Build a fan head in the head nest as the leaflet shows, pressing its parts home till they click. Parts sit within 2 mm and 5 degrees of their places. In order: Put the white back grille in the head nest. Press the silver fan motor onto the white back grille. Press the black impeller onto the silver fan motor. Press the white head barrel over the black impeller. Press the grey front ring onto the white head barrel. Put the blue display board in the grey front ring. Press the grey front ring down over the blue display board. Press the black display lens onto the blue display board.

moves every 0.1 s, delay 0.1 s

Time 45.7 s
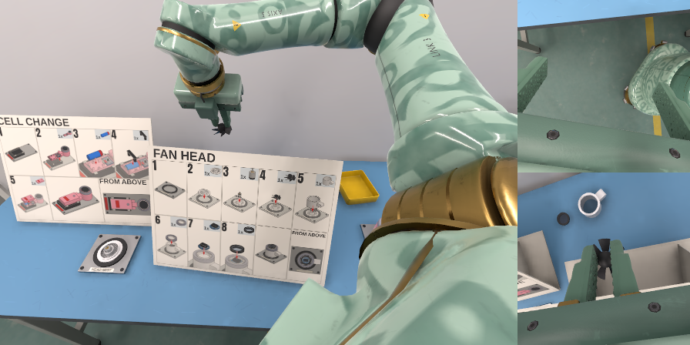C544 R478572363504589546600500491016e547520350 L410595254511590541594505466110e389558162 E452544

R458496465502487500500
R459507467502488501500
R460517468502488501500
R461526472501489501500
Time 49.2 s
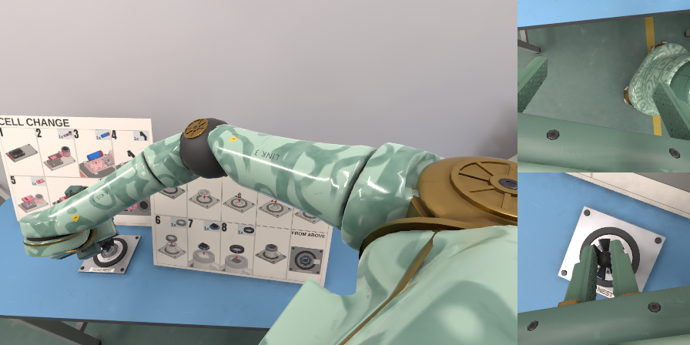C544 R404634327474586543585500552016e482558322 L410596254511590541594505466110e389558162 E452544

R501506499
R500506500
R500506500
R500508500
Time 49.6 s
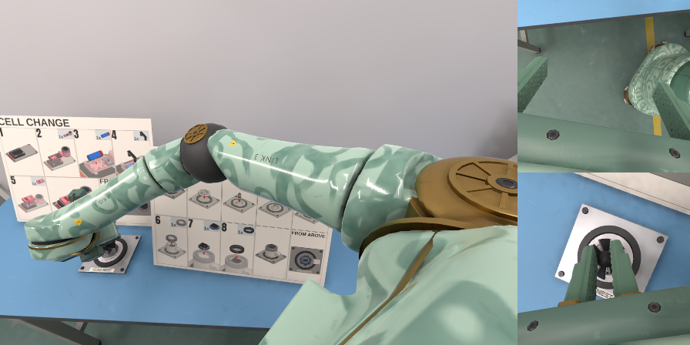C544 R404636327473586543585500552016e482560321 L410596255511590542594505466110e389558162 E452544

R500512500
R500515500
R500515500
hold
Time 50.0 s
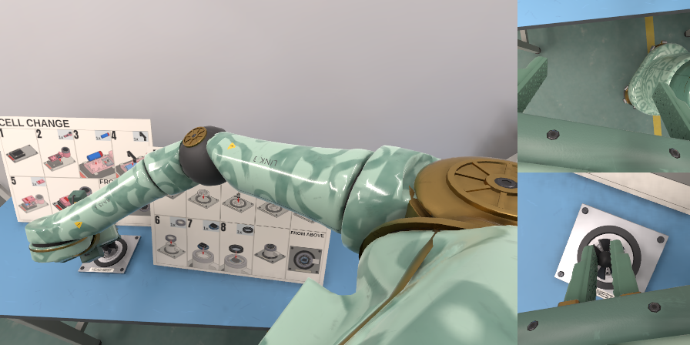C544 R403636328473586544585500552016e481561321 L409596255510590542594505466110e388558163 E452544

hold
R501506500
R501499500498500499513
R500498500
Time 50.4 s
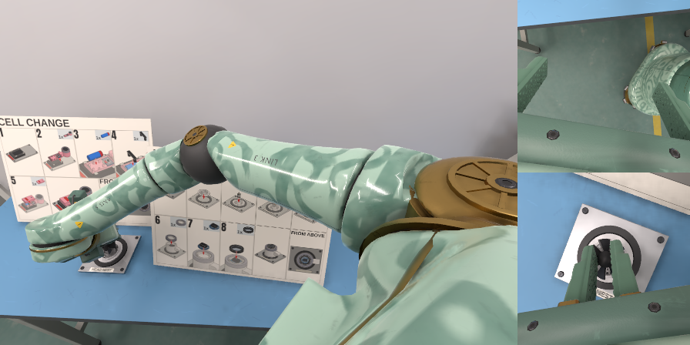C544 R404636327473586544585500552021e482560321 L410596255511590541594505466110e389558162 E452544

hold
hold
hold
hold
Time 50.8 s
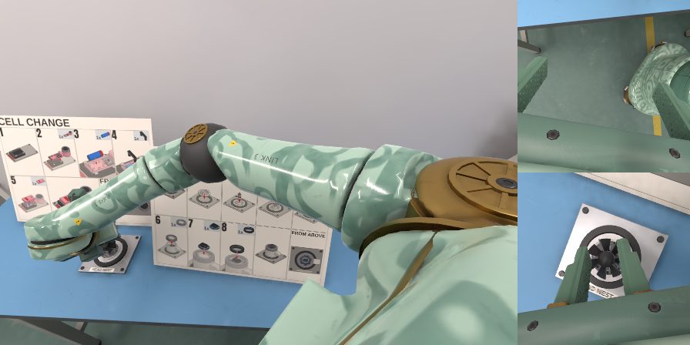C544 R404636327474587543585500552029e482560321 L410596254511590542594505466110e389558162 E452544

R501486502
R502472505500500500540
R504461512499499499540
R507455520499498498540
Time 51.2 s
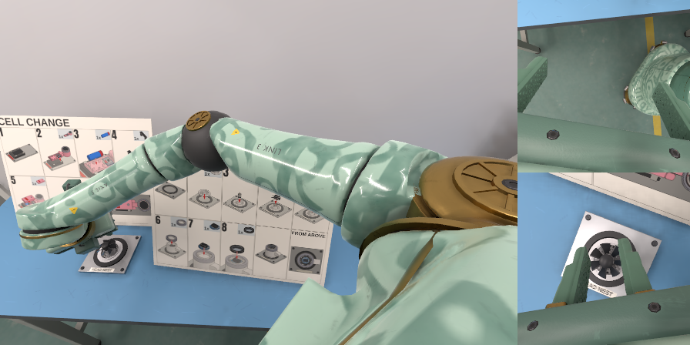C544 R404628329474587542585500552046e483556324 L410596255511590542594505466110e389558162 E452544

R509451525498498498518
R511452527498498499500
R513453529498498499500
R515455529497497498500
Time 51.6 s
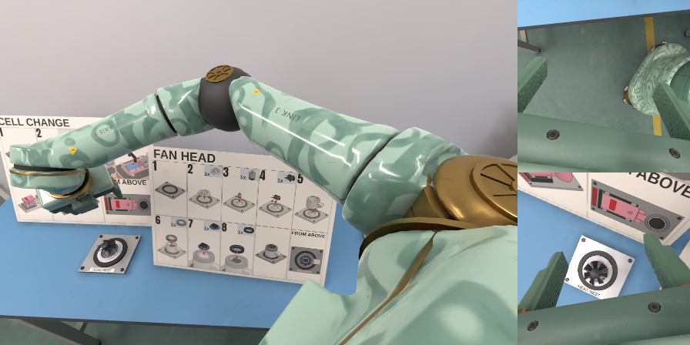C544 R408607339474588540583500555080e490543332 L410596254511590542594504466110e389558162 E452544

R519458531497497498500
R522461533498496498500
R527468533498495498500
R533474535497494498500
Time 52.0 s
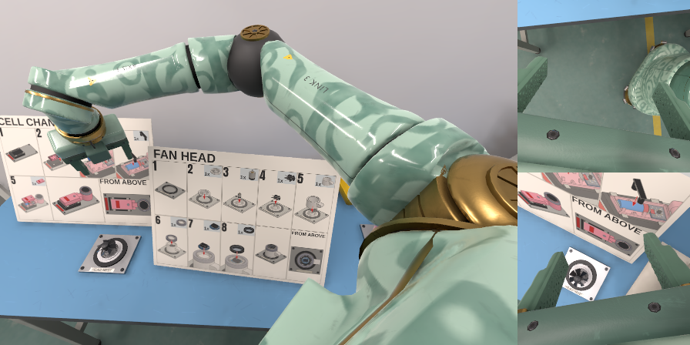C544 R418588355474590534580500561080e504531342 L410596255511590542594504466110e389558162 E452544

R537482536497492498500
R540489536498492498500
R541498535499491499500
R540504535501490500500
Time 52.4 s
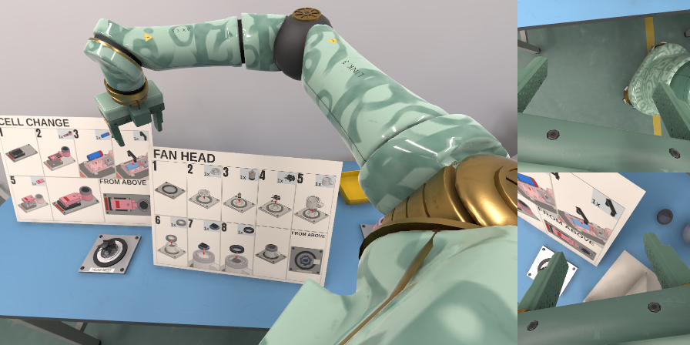C544 R435583371472592528571500570080e522530349 L410596254511590542594504466110e389558162 E452544

R539511535502488502500
R538518534502487503500
R535526530503486504500
R533532526503486505500
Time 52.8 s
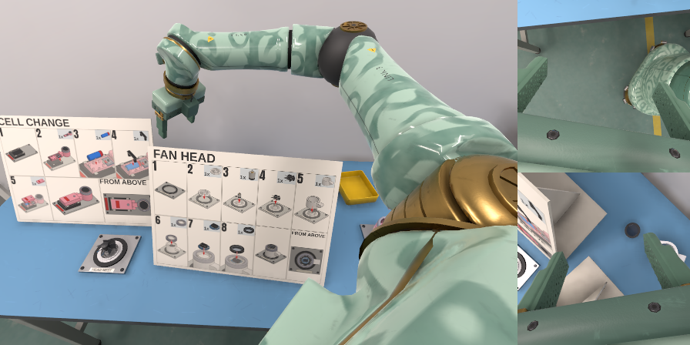C544 R451591385464590525556500583080e540537353 L410596254511590542594504466110e389558162 E452544

R531536521502487504500
R532540517502488503500
R531542512501489502500
R531544509500490501500e518514497
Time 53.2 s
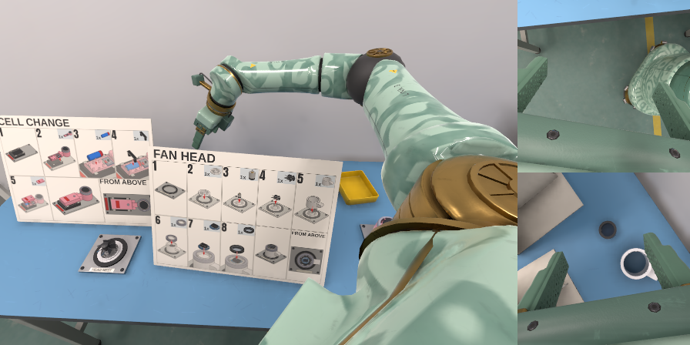C544 R463606392456588520541500591080e551544352 L410596254511590541594504466110e389558162 E452544

R529543507500491500500
R527541506500492500500
R520534504500494499500
R513526503500497499500
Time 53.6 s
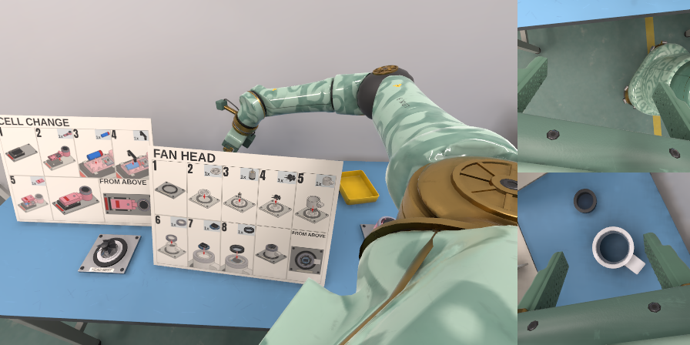C544 R476624395454588514528500596080e557550351 L410595254511590542594505466110e389558162 E452544

R506515501
hold
hold
hold
hold
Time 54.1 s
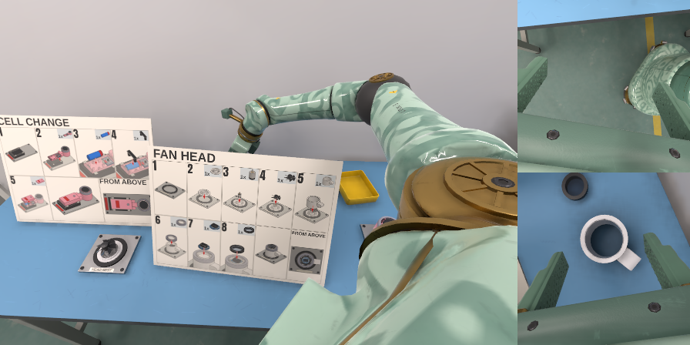C544 R478630396455588513527500596080e557553351 L410595254511590541594505466110e389558162 E452544

hold
R500499499500499500500
hold
hold
R498506500
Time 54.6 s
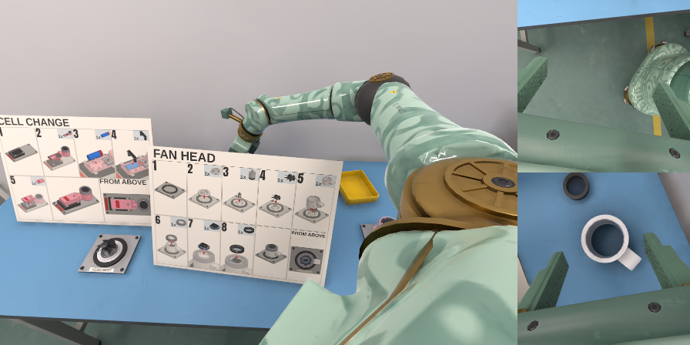C544 R478630396455588512526500597080e557553351 L410595254511590541594505466110e389558162 E452544

R495513501
R494517501500501500500
R493518502
R492518502
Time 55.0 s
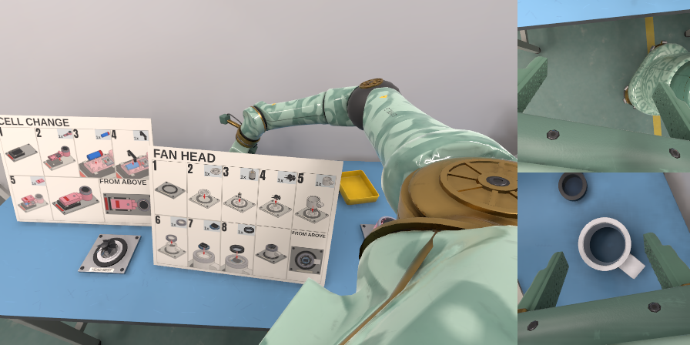C544 R475637396455588512526500596080e552557351 L410595254511590541594505466110e389558162 E452544

R491517503
R494512502
R497506500
hold
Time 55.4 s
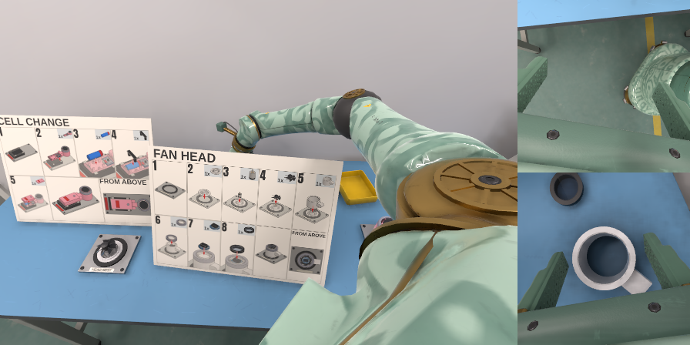C544 R473642397455588512526500596080e548560350 L410595254511590541594505466110e389558162 E452544

R500500500
hold
hold
R500499500500500500466
hold
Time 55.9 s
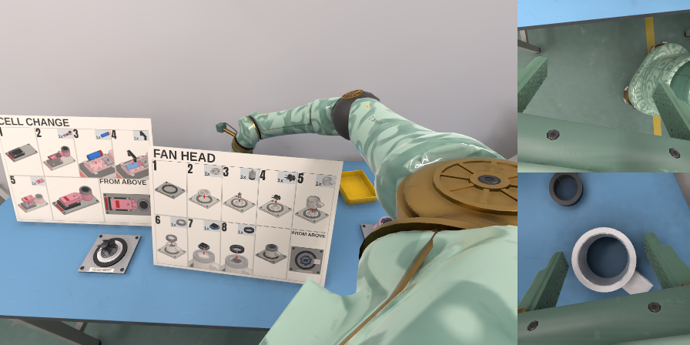C544 R472642397455588513526500596079e547560350 L410595254511590541594505466110e389558162 E452544

hold
hold
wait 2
R500487499
R498474497
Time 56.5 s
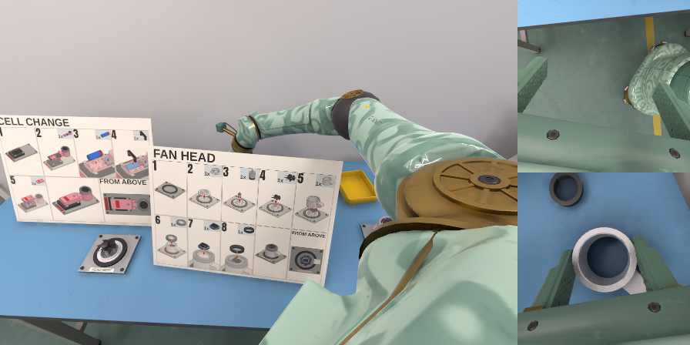C544 R472642397455588513526500596058e548559351 L410595254511590541594504466110e389558162 E452544

R493462492499500500500
R488454489499501499500
R485450487
R484452485499501498500
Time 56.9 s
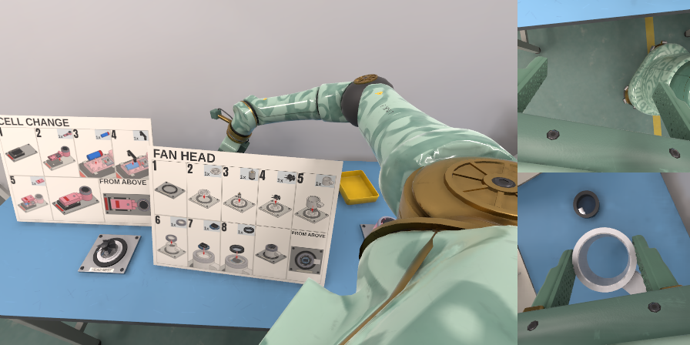C544 R469627395455588513527500596058e551552352 L410595254511590541594505466110e389558162 E452544

R482453484499501498500
R480453483499501499500e492477502
R479454483499502499500
R479455482499502498500
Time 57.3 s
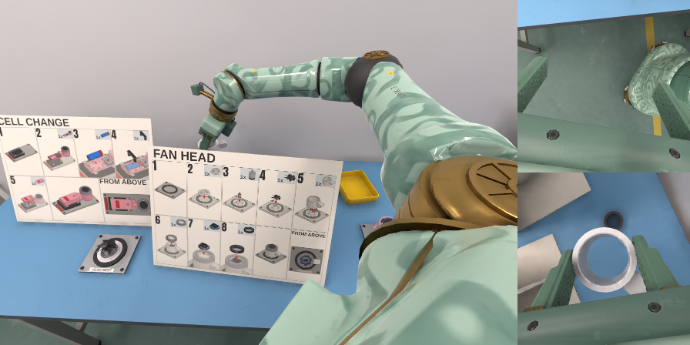C544 R460604387457589513530500595058e548541353 L410595254511590541594504466110e389558162 E452544

R478455482499502498500
R476456481500502499500
R474459480500503499500
R471462479500504499500
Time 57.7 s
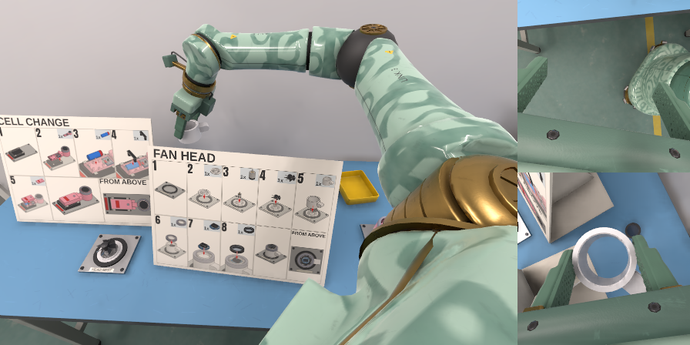C544 R450585379459590514533500594058e540532352 L410595254511590541594505466110e389558162 E452544

R467468477500505499500
R464474475500506500500
R460483473500508500500
R459493472500508501500
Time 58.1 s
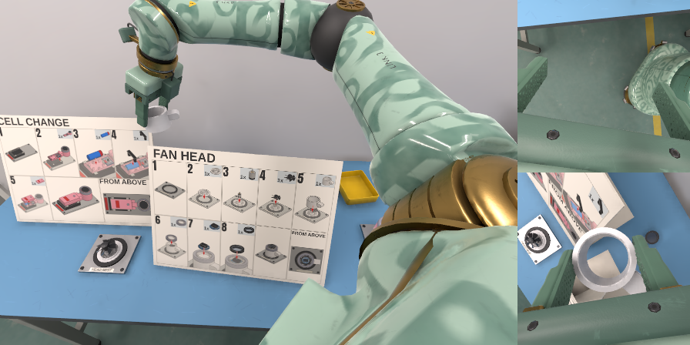C544 R437573370461591517540500592058e530526350 L410595254511590541594505466110e389558162 E452544

R459505471501507501500
R462514471500506500500
R468524470500505500500
R474532470500505501500
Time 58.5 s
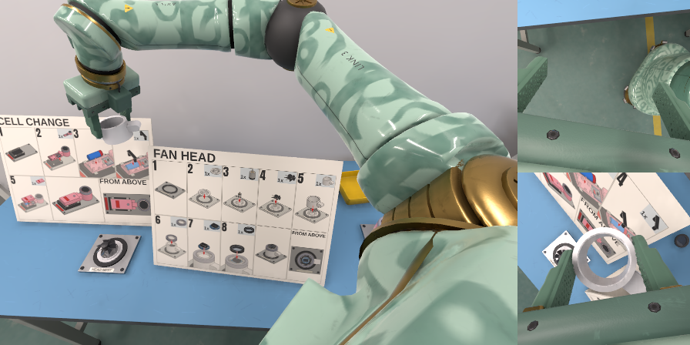C544 R420574358463591521550500586058e512525345 L410595254511590541594505466110e389558162 E452544

R480538470501505501500
R485541471501505501500
R489542472501504501500
R491543473500504501500
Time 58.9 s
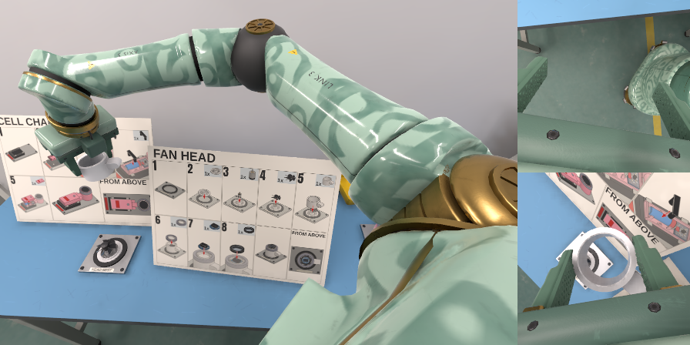C544 R409592344465590525558500582058e499535339 L410595254511590541594505466110e389558162 E452544

R492544473500505502500e482520489
R493544474501505502500e483522488
R494542476501505501500e484524487
R494541480501505501500
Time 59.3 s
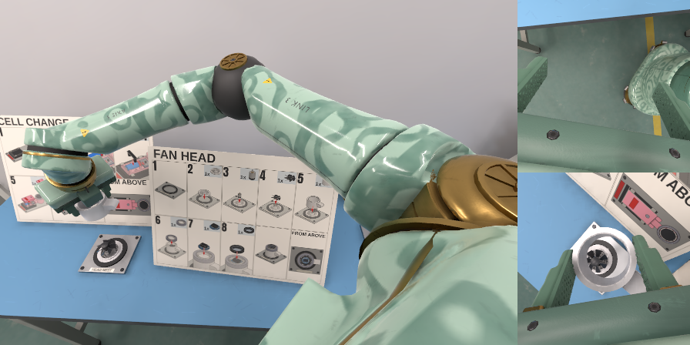C544 R406612332465589528563501578058e491545334 L410596254511590541594505466110e389558162 E452544

R495535485501503501500
R497525491501502501500
R499513495
hold
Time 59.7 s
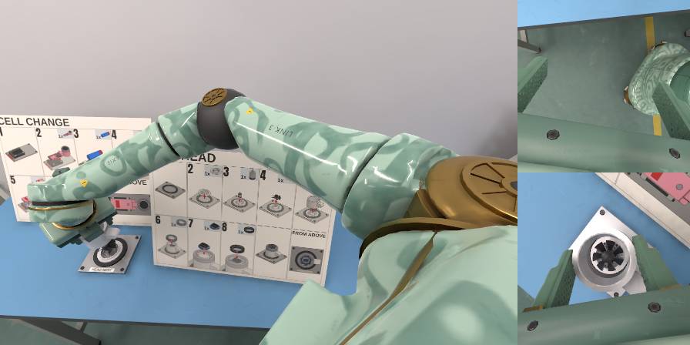C544 R404624327465588531567500575058e488551330 L410595254511590541594505466110e389558162 E452544

hold
hold
hold
R500510500
R500519501
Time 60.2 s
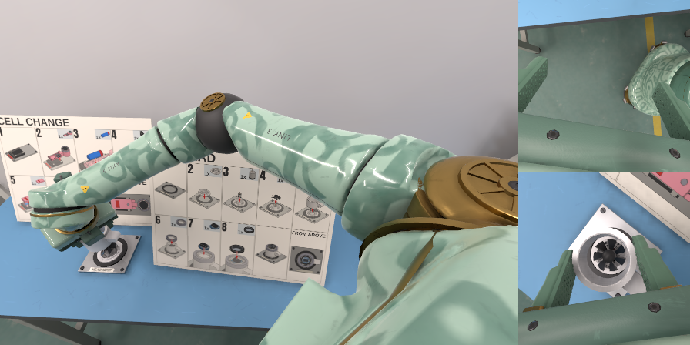C544 R404626326465588531567500574058e488552329 L410595254511590541594505466110e389558162 E452544

R500514500
R501504500
hold
hold
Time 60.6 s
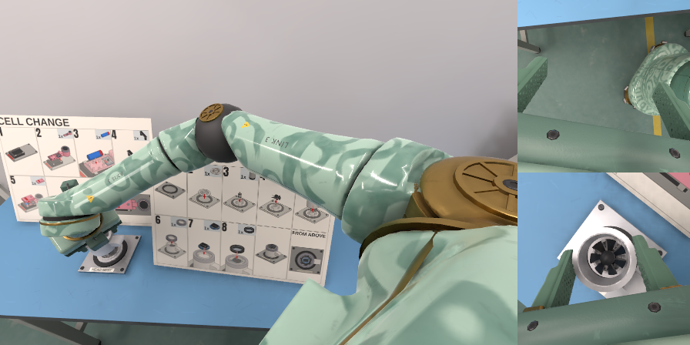C544 R404631326465588531567500574058e487556328 L410595254511590541594505466110e389558162 E452544

R500500500
R500502500499499499500
R500505500
R500508500500500500500
R501510499
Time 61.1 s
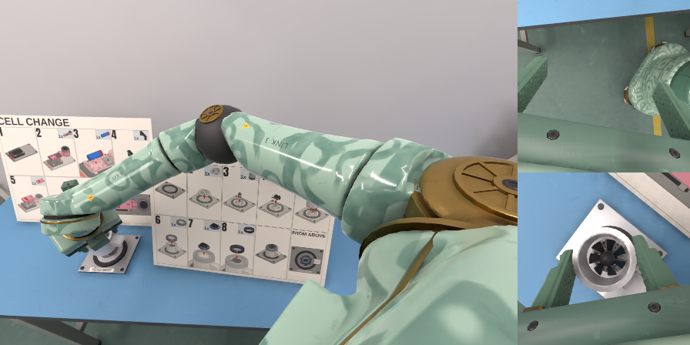C544 R404633327466589530566500575058e487557328 L410595254511590541594505466110e389558162 E452544

R501511499
R500511500
R500510500
R500509499
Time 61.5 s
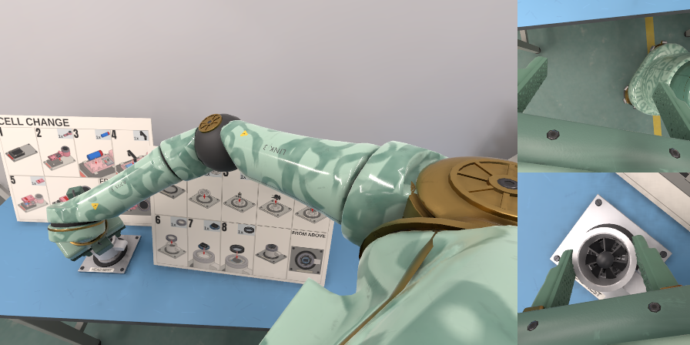C544 R404638327466589531566500575058e487560326 L410595254511590541594505466110e389558162 E452544

R501508499
R501512500
R501515500
hold
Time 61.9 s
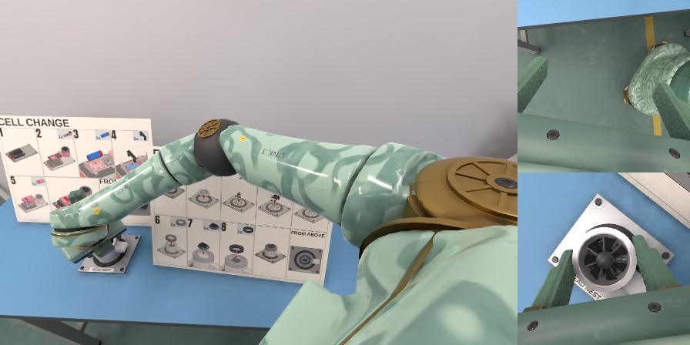C544 R403639327464588532566500575058e486561326 L410595255510590542594505466110e389558162 E452544

R501515500
hold
hold
R501507500
R501500500498500499516
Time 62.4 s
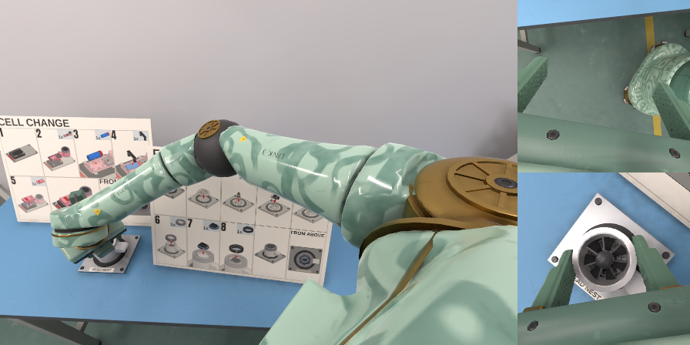C544 R403639327464588532566500575058e486561326 L410595255510590542594505466110e389558162 E452544

R501498500
hold
hold
hold
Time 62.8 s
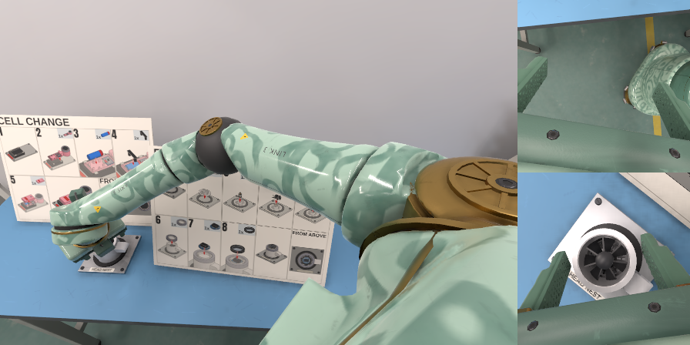C544 R404638327465589531566500575074e487560326 L410595254511590542594505466110e389558162 E452544

hold
E501500
E514500
E537500
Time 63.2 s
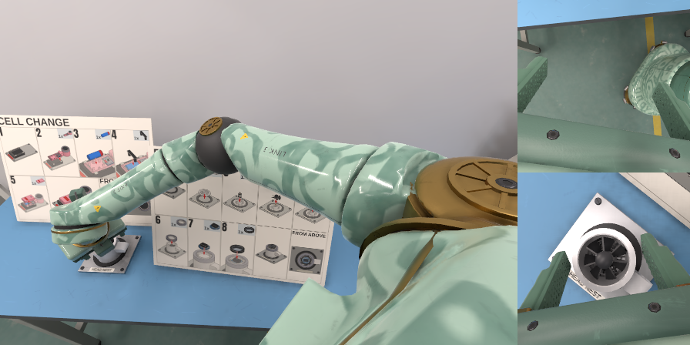C544 R404638327465589531567501575074e487560326 L410595255511590541594505466110e389558162 E452544

E568500
E599500
E626500
E646500
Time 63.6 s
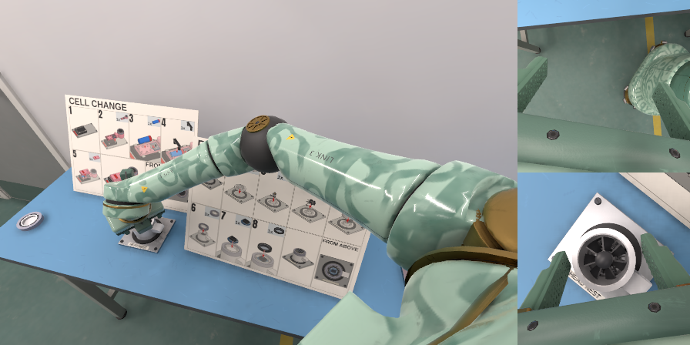C544 R430638347473589538582501557074e510560327 L418595276520590538583505445110e376558191 E466544

E657500
E660500
E654500
E639500
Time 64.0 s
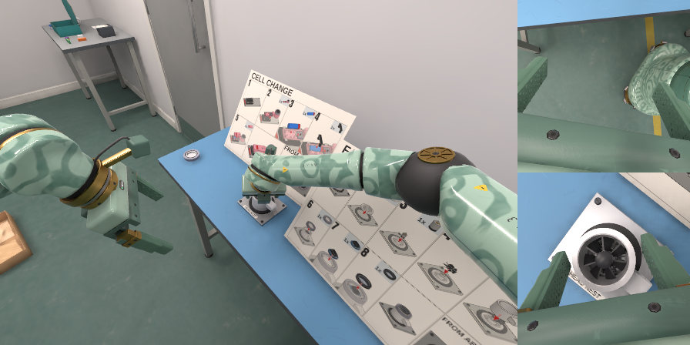C544 R528638365506589546599501486074e574560296 L471595320540590514524505403110e383558286 E508544

E616500
E587500
E554500
hold
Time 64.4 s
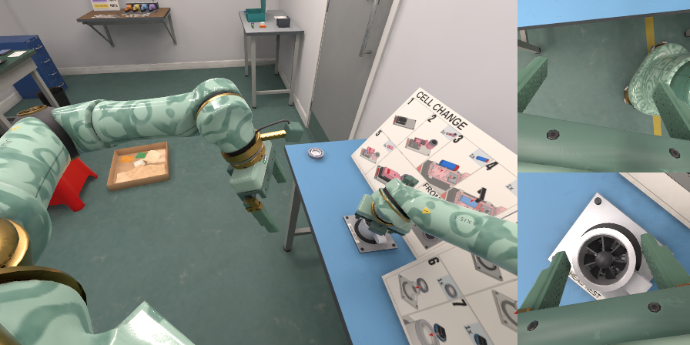C544 R589638337527589538581501441074e596560254 L517595324542590493475505403110e423558335 E537544

hold
hold
hold
hold
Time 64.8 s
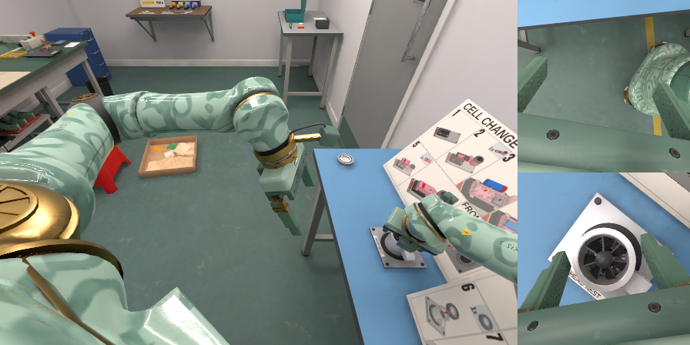C544 R595638331529589536577501436074e598560248 L523595323542590491469505405110e430558340 E540544

hold
R500488500 L497501502498497501466
R501475499 L494503505495494501500
R505463497 L489506512496489500500
R509457493 L484510519499484499500
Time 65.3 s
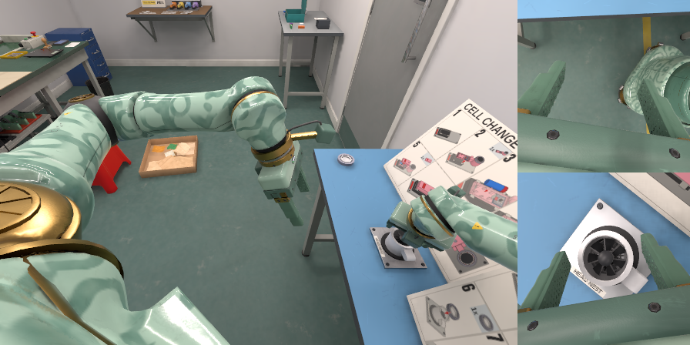C544 R596629331529589536577501436074e601554247 L520597325542590490479500402076e426558338 E540544

R515454490 L481512523500481499500
R519455488499500500500 L480513523500481500500
R521456488 L478515526500481500500
R522457488 L477516527500481499500
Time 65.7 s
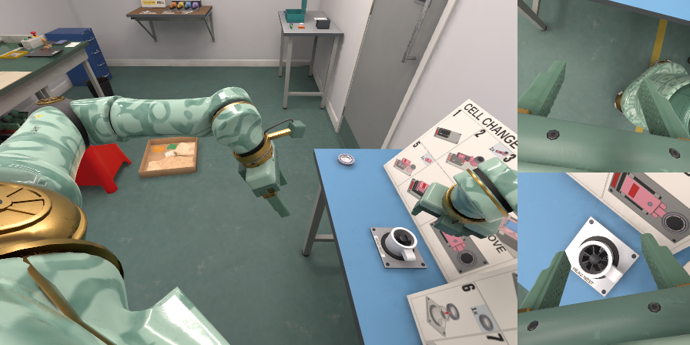C544 R602611327529589536577500436074e607545242 L513602335544590501503500400076e418557335 E540544

R523457488500499499500 L476516528501481499500
R523456487 L475517528501480499500
R523457487 L474517528500481499500
R524457487 L473518529500481499500
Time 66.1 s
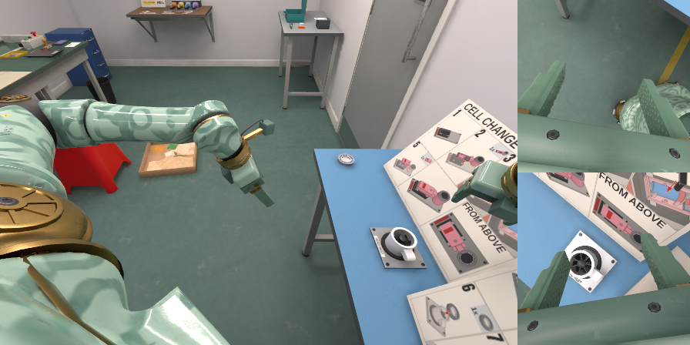C544 R612593322530588537578500437074e613534234 L502610347543589514532500405076e408554329 E540544

R524459486e506476480 L472519529501481499500
R525460484 L471520528501481499500
R524462482 L471519527501481500500
R522466482 L472518526501483500500
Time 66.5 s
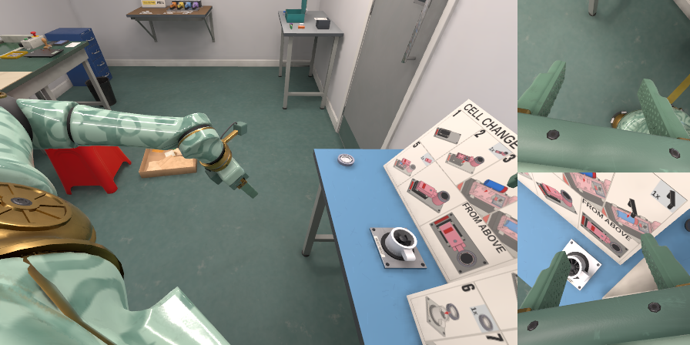C544 R623575315530588536578500437074e616524225 L490619359538589527558500418076e402550325 E540544

R520474483 L476516522500486500500
R515482485 L482512516500489500500
R508491491 L490506508
hold
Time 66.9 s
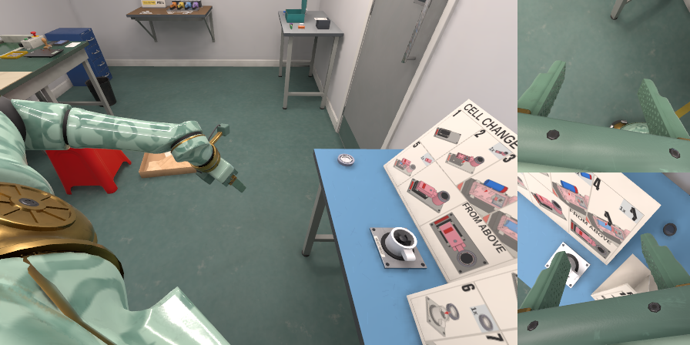C544 R631565309530588536578500437074e618519217 L480625368533588534572499431076e400549324 E540544

L500500500
hold
hold
B500503496
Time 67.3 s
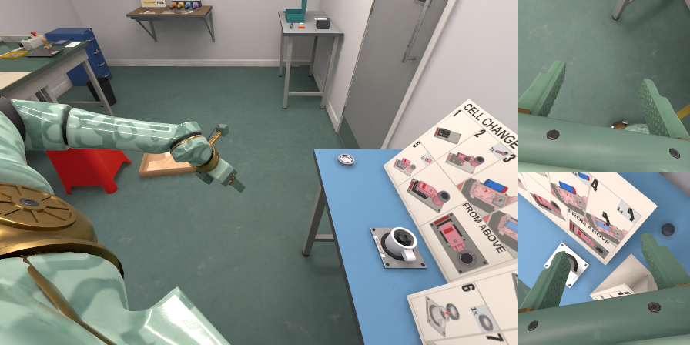C544 R631565308530588536577500437074e618519217 L480625368532588534572500431076e400549324 E540544

B501509490
B501515483
B502520475
L499500500 B503526468
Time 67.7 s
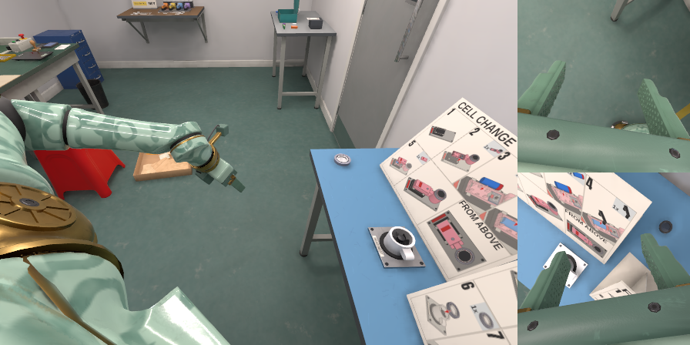C544 R631565308530588536577500437074e619519217 L480625368532588534572500431076e400549322 E540544

B503532462
B503537456
B504542449
B505545445
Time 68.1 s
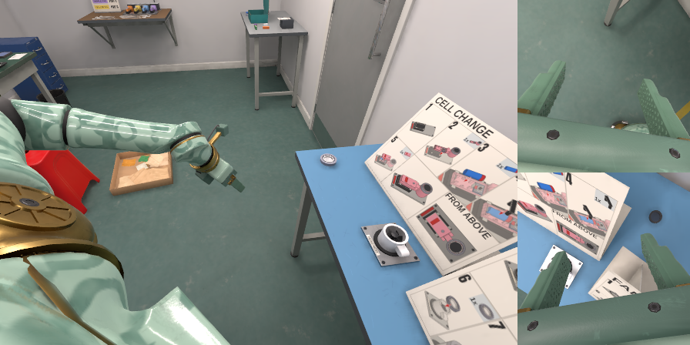C544 R631565308530588536577500437074e620519218 L480625368532588534572500431076e400549320 E540544

B506549441
B507553436
B507555434
B507557431
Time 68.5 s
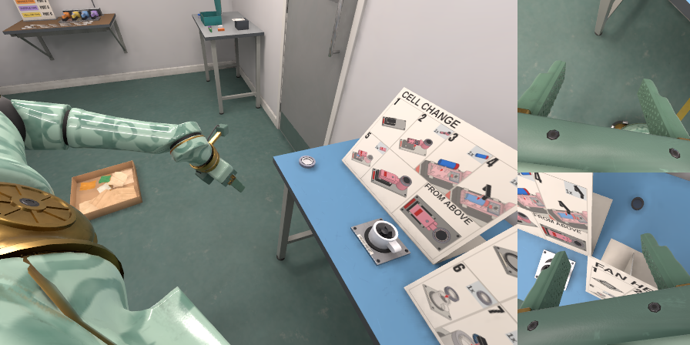C544 R631565308530588536577500437074e620519218 L480625368532588534572500431076e400549319 E540544

B507558429
B508559428
B508559429
B507559430
